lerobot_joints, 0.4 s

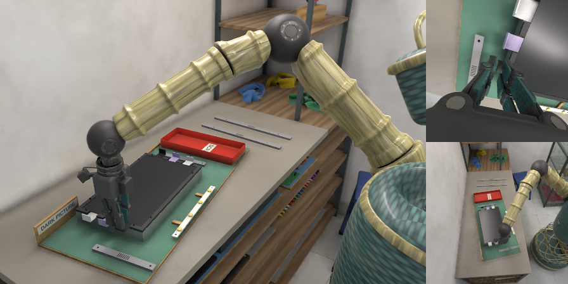R joints 133 -2 49 88 -39 -63 47, 713 180 90, 1 -3 -100, 22 -98 3, 13. Torso joints 434. Camera 29 712 741, 52 -72 -46, -80 -59 1
{"j1.pos": 133.3, "j2.pos": -2.2, "j3.pos": 48.8, "j4.pos": 87.6, "j5.pos": -38.6, "j6.pos": -63.3, "j7.pos": 46.7, "grip.pos": 11, "t1.pos": 434.4}

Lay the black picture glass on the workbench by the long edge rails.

{"j1.pos": 132.0, "j2.pos": -2.4, "j3.pos": 48.3, "j4.pos": 88.3, "j5.pos": -39.9, "j6.pos": -61.6, "j7.pos": 47.5, "grip.pos": 11, "t1.pos": 434.1}
